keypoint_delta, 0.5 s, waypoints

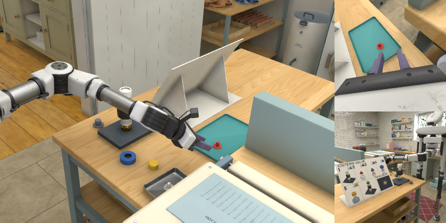R 154 774 1019, 74 60 30, 37 -1 -93, 36. Base. Camera 845, 2 54 84, 100 -4 0

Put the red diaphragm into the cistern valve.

R570500539449500546481501566
